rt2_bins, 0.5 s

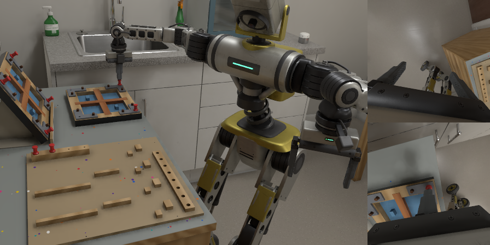R 40 -694 78, 0 0 -100, -90 44 0, 0. L 330 370 204, 0 0 -100, 42 -91 0, 110. Base. Camera 1069 597 671, -68 -58 -45, -67 74 6

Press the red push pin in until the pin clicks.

0 127 128 114 128 128 128 254 128 128 128 128 128 128 0 128 128 128
